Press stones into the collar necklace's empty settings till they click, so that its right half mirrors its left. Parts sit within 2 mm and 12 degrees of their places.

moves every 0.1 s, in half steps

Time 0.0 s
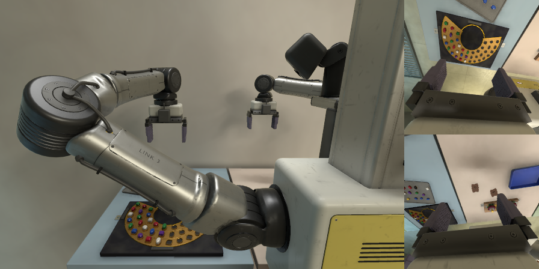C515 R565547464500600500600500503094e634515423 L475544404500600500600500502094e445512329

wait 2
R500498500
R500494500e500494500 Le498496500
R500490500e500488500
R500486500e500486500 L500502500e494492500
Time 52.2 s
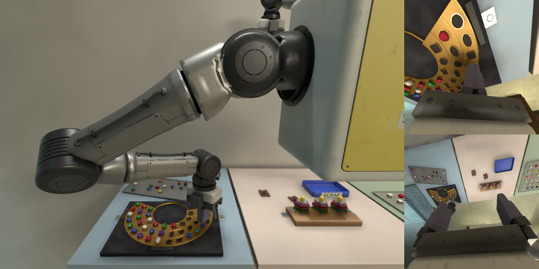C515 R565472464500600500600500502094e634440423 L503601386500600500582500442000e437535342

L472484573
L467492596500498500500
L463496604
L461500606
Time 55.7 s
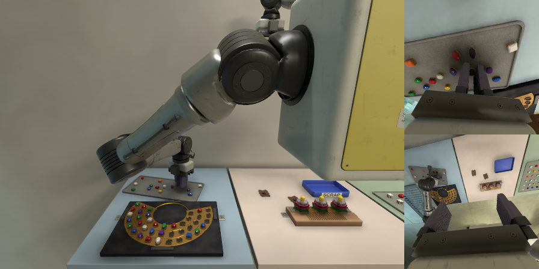C515 R565472464500600500600500502094e634440423 L480605447500600500582500443013e451546372

L524466463500516498500
L539474438500522498500
L550480421500526500500
L556486415500528500500
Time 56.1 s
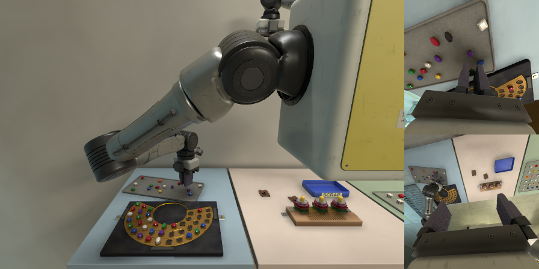C515 R565472464500600500600500503094e634440423 L488599436500600501573501431013e446543366

L556490413498528500500
L556496413498528500500
L556500415500528500500
L552506421500528498500
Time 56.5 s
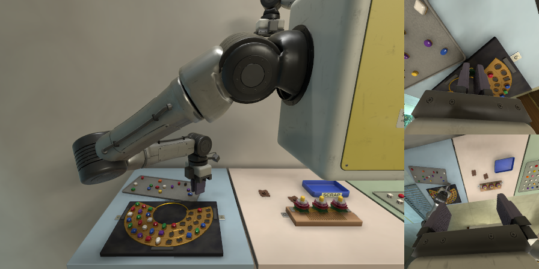C515 R565472464500600500600500502094e634440423 L500597418500600501557501418013e443542359

L545510432498528498500
L533516448498522500500
L522520467500516500500
L511522483
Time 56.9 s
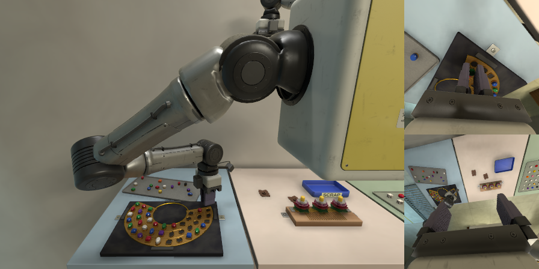C515 R565472464500600500600500502094e634440423 L507601406500600500543500410013e443543356

L504520494
L500512500
hold
hold
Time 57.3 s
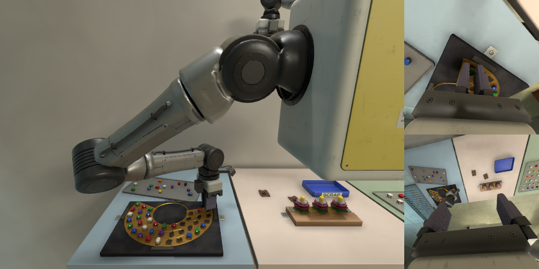C515 R565472464500600500600500502094e634440423 L508603405500600500542500409013e444544355

L500506500
L498510500
L498512500
L500508500500500500510
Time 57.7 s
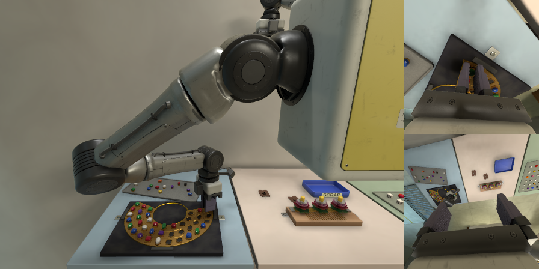C515 R565472464500600500600500502094e634440423 L507605405500600500542500409013e444545355

L500504500500500500504
L500502500
hold
hold
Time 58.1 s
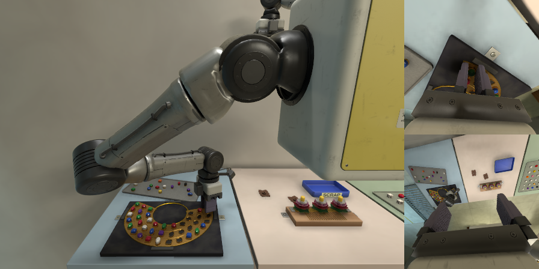C515 R565472464500600500600500503094e634440423 L508606405500600500542500409017e444545355

hold
L500498500
L500488500
L500480500
L500484500
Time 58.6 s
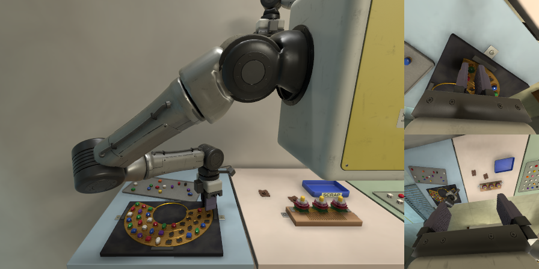C515 R565472464500600500600500502094e634440423 L508603405500600500542500409017e444544355

hold
hold
L500500502500500500483
hold
hold
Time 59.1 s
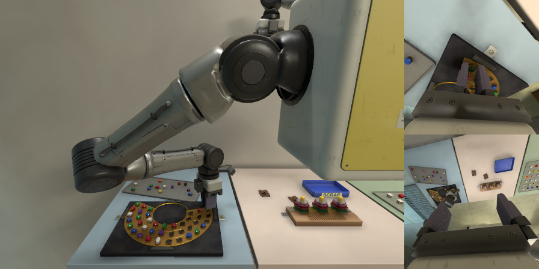C515 R565472464500600500600500502094e634440423 L508603406500600500542500409017e444544356

hold
hold
hold
hold
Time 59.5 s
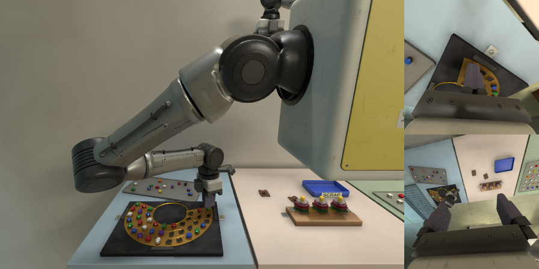C515 R565472464500600500600500502094e634440423 L508603406500600500542500409000e444544356

hold
hold
L500506500
L500514500
L500520498
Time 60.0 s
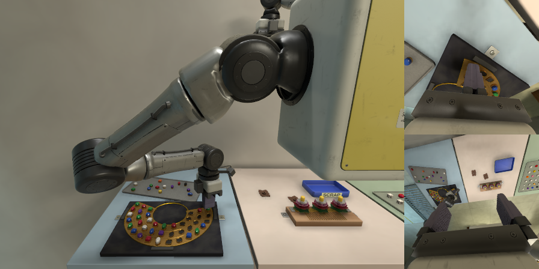C515 R565472464500600500600500503094e634440423 L508604406500600500542500409000e444545355

L500522498
L500526498
L500530498
hold
hold
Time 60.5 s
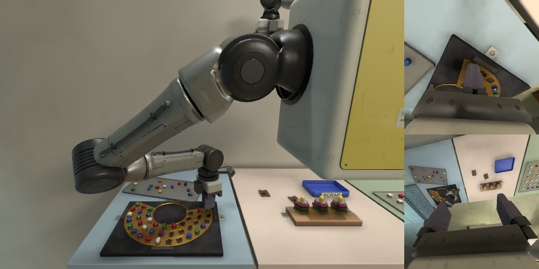C515 R564472464500600500600500503094e634440423 L508604406501600501542500409000e444545355

L500502498
L498476502500500502521
L489466519500504500500
L474472541500508500500
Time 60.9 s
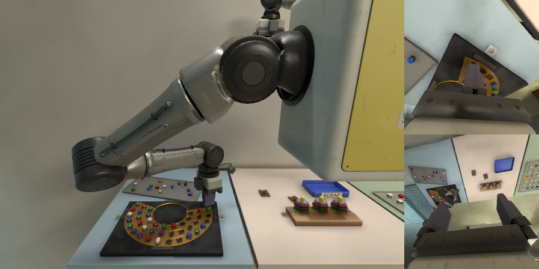C515 R565472464500600500600500502094e634440423 L507600407500600500541500409000e443543357

L461486568500510500500
L454494586500512500500
L449500597500512500500
L447504597500512500500
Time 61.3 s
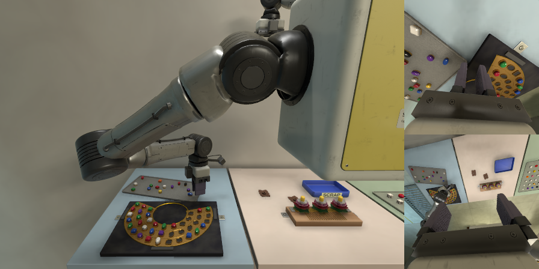C515 R565472464500600500600500502094e634440423 L497599424500600500533500406021e443541364

L452510588500514500500
L460516576502514500500
L469518556502510500500
L480518537500506500500
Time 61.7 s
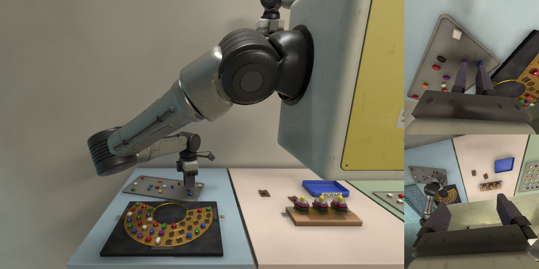C515 R565472464500600500600500502094e634440423 L488602440501600500524500403021e447542371

L489520519
L498520506
L500514498
hold
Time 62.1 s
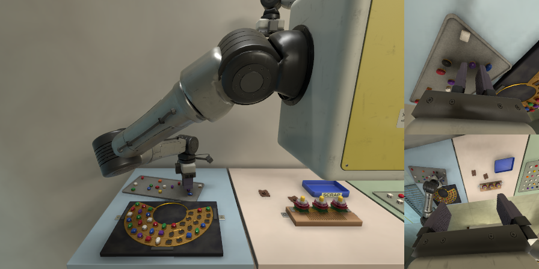C515 R565472464500600500600500503094e634440423 L487605443501600500523500403021e448543372

hold
hold
L500510500
L500520500500498502500
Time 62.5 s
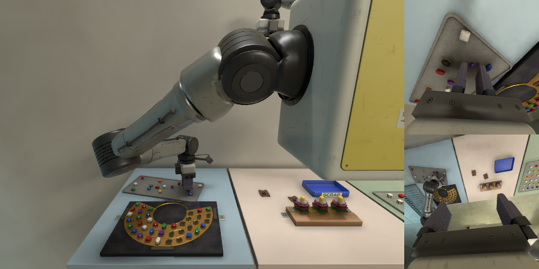C515 R565472464500600500600500503094e634440423 L487606443501600500523500403021e448543372

L502520500
L502512500
hold
hold
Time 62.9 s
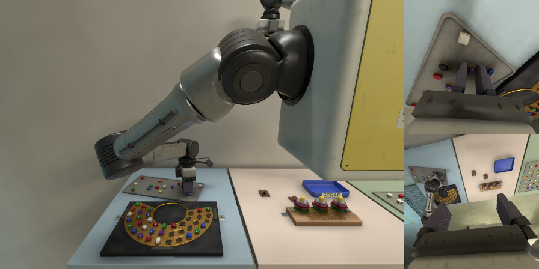C515 R565472464500600500600500502094e634440423 L487609443500600500524500403021e449545372

L500500500500500500479
hold
hold
hold
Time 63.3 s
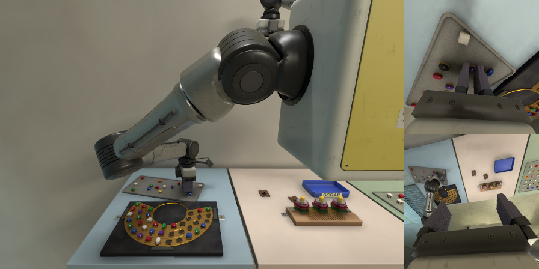C515 R565472464500600500600500502094e634440423 L487609443500600500524500403013e449545372

hold
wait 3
L500482500
L500464496
L499462480500498500500
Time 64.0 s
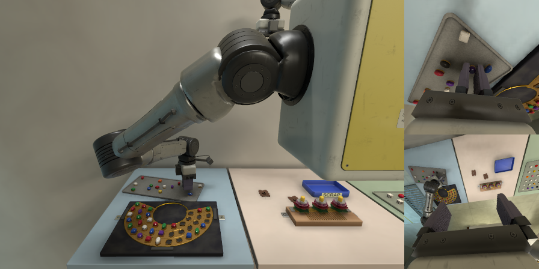C515 R565472464500600500600500502094e634440423 L487605442500600500524500403013e448543372

L498470456500496500500
L498478426500494498500
L497482406500492498500
L495486398500492500500
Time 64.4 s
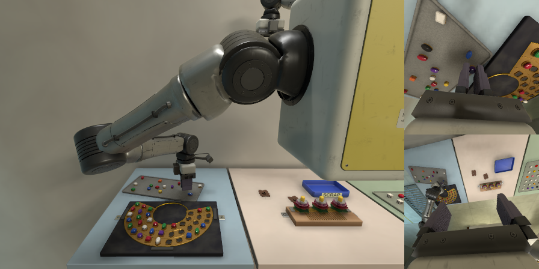C515 R565472464500600500600500503094e634440423 L486600428500600501528500404013e441537362

L497488398500494500500
L497492398498494500500
L497494398498494500500
L497496396500492498500
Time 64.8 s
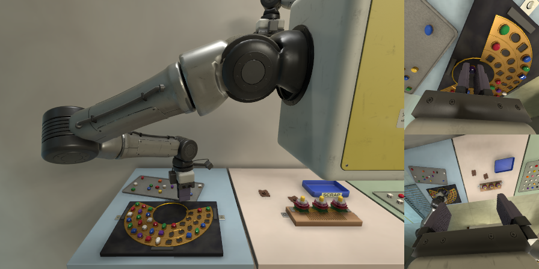C515 R565472464500600500600500502094e634440423 L486598406500600500533500406013e433524350

L497500396500492498500
L497502398498494500500
L497504400498494500500
L497506406500494500500
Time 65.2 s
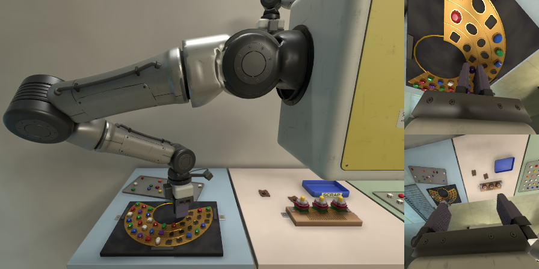C515 R565472464500600500600500503094e634440423 L486598384500600500538500408013e428510344

L498510416500494500500
L499514438500494500500
L498518460
L499520480
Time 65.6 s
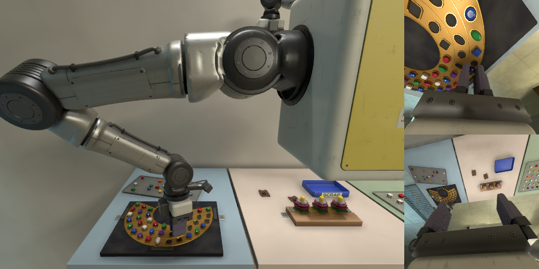C515 R565472464500600500600500502094e634440423 L485601370500600501542501409013e427504342

L500520494
L500514500
hold
hold
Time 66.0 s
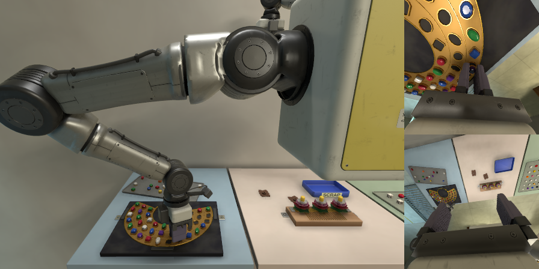C515 R565472464500600500600500502094e634440423 L485603370500600500542500409013e428506341

hold
L500504500
L500508500
L500510500
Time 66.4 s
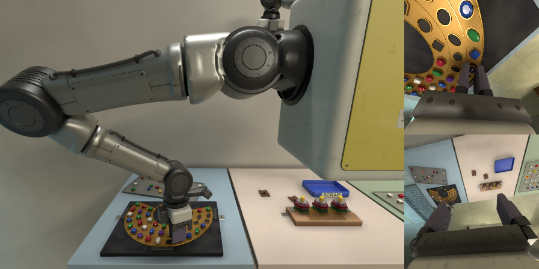C515 R565472464500600500600500502094e634440423 L485604370500600500541500409013e428507341

L500510500500498500510
L500506500500498500504
hold
hold
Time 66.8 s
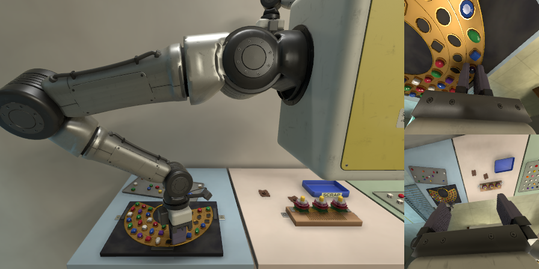C515 R565472464500600500600500503094e634440423 L485605370500600500542500409016e428508341

hold
hold
L500498500
L500488500
L500480500
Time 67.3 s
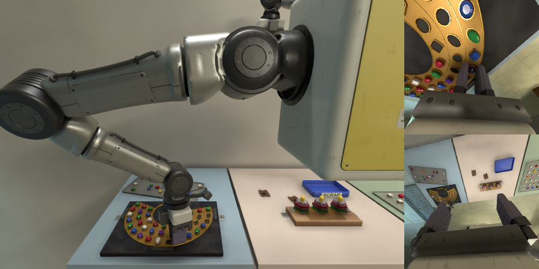C515 R565472464500600500600500502094e634440423 L485605369500600500542500409017e428507341

L500484500
L500494500
hold
L500500500500500500483
hold
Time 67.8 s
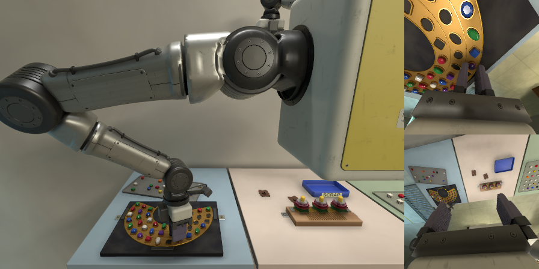C515 R565472464500600500600500502094e634440423 L485603369500600500542500409017e428505341

hold
hold
hold
hold
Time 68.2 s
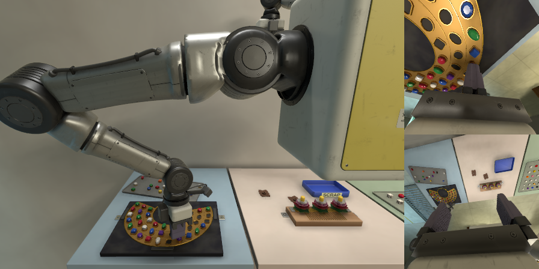C515 R565472464500600500600500502094e634440423 L485603369500600500542500409000e428505341

L500502500
L500508500
L500514500
L500518500
